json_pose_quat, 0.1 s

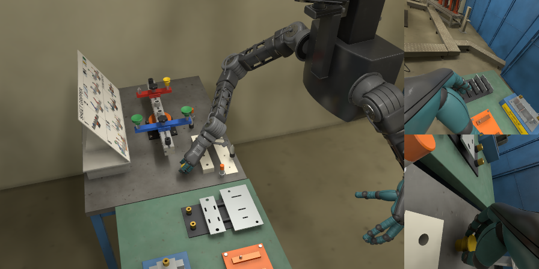R 593 -150 31, 42 -39 -82, 68 73 0, 25, tips 15 27 124, 24 67 125, 5 67 125, -10 41 58. L 327 542 403, 64 -45 -62, -40 -89 24, 96, tips 15 12 123, 21 -106 124, 4 -106 125, -13 -107 122. Base. Camera 908 959 1202, -26 -71 -65, -93 36 -3
{"right": {"position": [0.593, -0.150, 0.031], "rotation": [0.278, 0.351, 0.887, -0.110], "gripper": 0.025, "thumb": [0.015, 0.027, 0.124], "index": [0.024, 0.067, 0.125], "middle": [0.005, 0.067, 0.125], "ring": [-0.010, 0.041, 0.058]}, "left": {"position": [0.327, 0.542, 0.403], "rotation": [0.195, 0.890, -0.140, 0.387], "gripper": 0.096, "thumb": [0.015, 0.012, 0.123], "index": [0.021, -0.106, 0.124], "middle": [0.004, -0.106, 0.125], "ring": [-0.013, -0.107, 0.122]}, "base": [0.000, 0.000, 0.000]}

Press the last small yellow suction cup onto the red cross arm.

{"right": {"position": [0.593, -0.149, 0.032], "gripper": 0.010, "thumb": [0.020, 0.064, 0.107], "index": [0.021, 0.046, 0.118], "middle": [0.005, 0.047, 0.116], "ring": [-0.010, 0.041, 0.057]}}
